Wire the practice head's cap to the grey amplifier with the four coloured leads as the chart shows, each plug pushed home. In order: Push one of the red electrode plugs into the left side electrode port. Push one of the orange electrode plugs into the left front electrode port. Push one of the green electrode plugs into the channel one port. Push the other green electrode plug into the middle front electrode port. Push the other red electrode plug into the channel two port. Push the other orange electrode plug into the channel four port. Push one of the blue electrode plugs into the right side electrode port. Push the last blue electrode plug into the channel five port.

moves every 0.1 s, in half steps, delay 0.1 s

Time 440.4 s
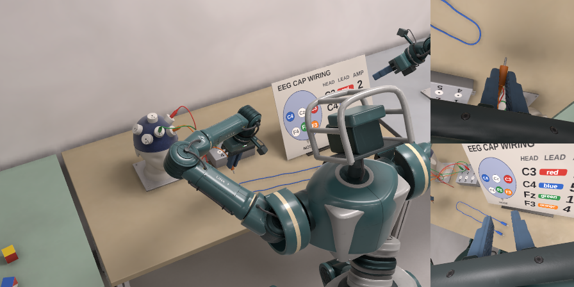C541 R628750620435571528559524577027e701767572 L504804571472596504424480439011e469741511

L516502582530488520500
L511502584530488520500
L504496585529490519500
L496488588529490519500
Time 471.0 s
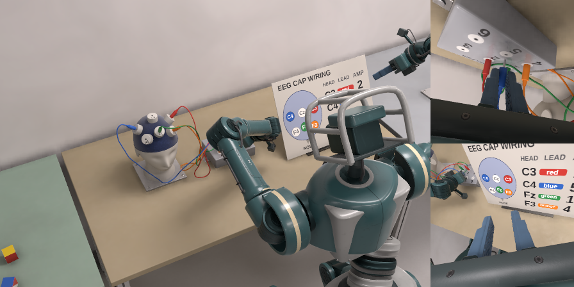C541 R628750620435571527559524577027e701767572 L503820620437564543444500417011e498748545

L503504499
L503510499
L503514499
L500512500
L500512500
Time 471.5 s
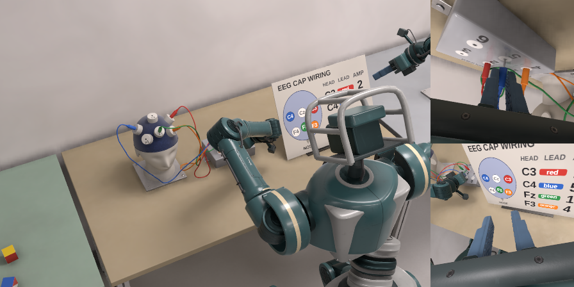C541 R628750620435571527559524577027e701767572 L503822620436564543444500417011e498749545

L500512500
L503512499
L503508499
hold
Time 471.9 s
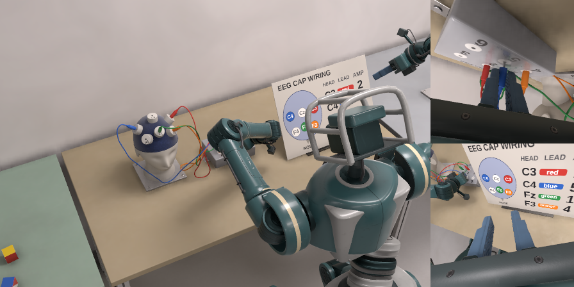C541 R628750620435571528559524577027e701767572 L503823620436563543444501417011e499749546

hold
L503516499
L501526498
L501530498
L501532498
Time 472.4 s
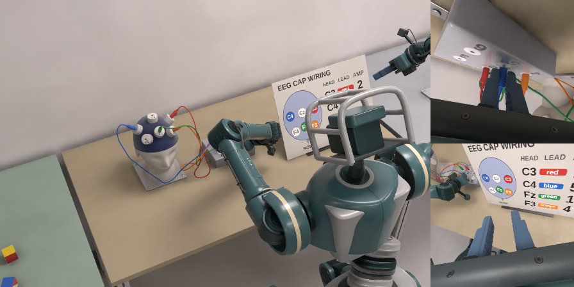C541 R628749620435570528559524577027e701767572 L503825620436563544444501417011e499750546

hold
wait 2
L501514498
L501504498
L503500499
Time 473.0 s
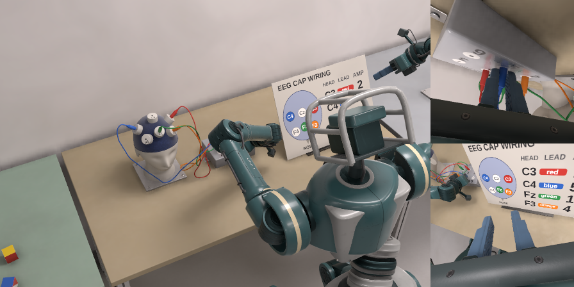C541 R628750620435570528559524577027e701767572 L503826620435562544444501417011e499751546

L503496499
hold
hold
L500500500500500500500
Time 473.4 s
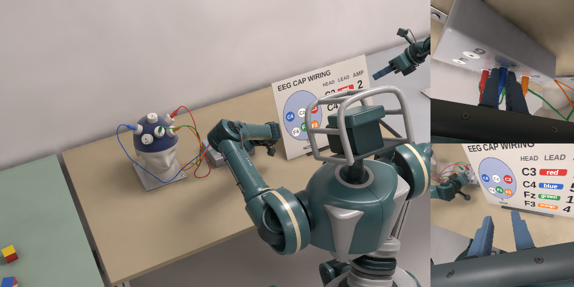C541 R628750620435571527559525577027e701767572 L503826620436564543444500417011e499751546

hold
hold
hold
L500500500500500500516
hold
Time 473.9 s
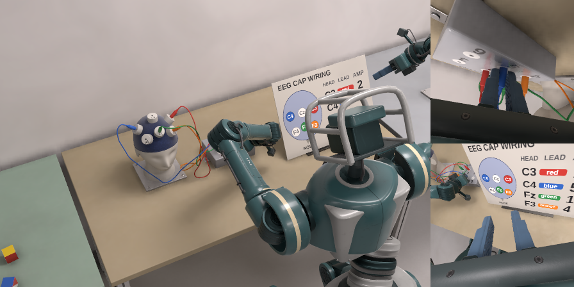C541 R628750620435571528559524577027e701767572 L503826620436564543444500417011e499751546

hold
hold
hold
hold
L529470480
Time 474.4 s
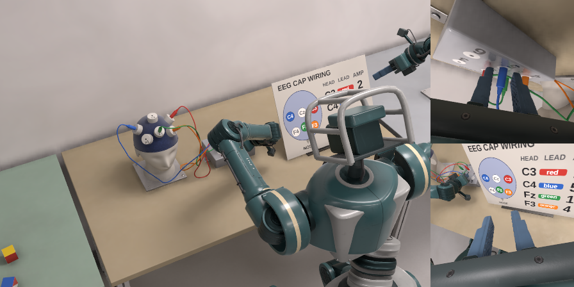C541 R628750620435571527559524577027e701767572 L503826620436564543444500417027e499751546

L557440462
L562420460498500495500
L547418468496500489500
L524408486497500488500
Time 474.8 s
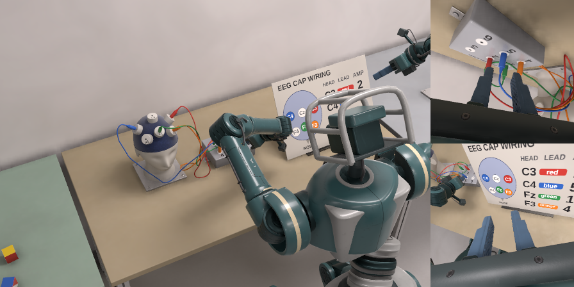C541 R628750620435570527559525577027e701767572 L513813613438566543444501417027e500743544

L507400499498500490500
L500394500
L502394496501500503500
L504394495502500510500
